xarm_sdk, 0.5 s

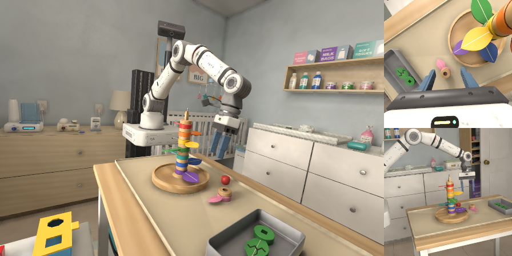R 702 -48 159, -5 -21 -98, -90 43 -5, 62. Base. Camera 1093 -462 320, -78 60 -16, 59 80 10
arm.set_servo_cartesian([701.9, -48.2, 159.4, -177.2, -11.9, -116.2])
arm.set_gripper_position(480)
base.move(0.0, 0.0, 0.0)

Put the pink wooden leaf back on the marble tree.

arm.set_servo_cartesian([738.7, -25.6, 68.3, -180.0, -15.1, -89.2])
base.move(0.1, 0.0, 0.0)
